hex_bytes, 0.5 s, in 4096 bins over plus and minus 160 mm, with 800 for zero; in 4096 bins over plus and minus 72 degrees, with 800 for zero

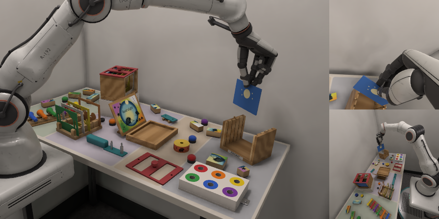R 318 313 1033, 2 100 1, 89 -2 45, 0, tips 21 57 176, 33 76 178, 9 76 177, -15 61 79, -31 59 72. Base. Camera 581, 2 39 92, 100 -5 0

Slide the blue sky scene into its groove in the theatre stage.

68D9DB90C7F38176CFFFF800800800800800800800800800800800800800800800800800800
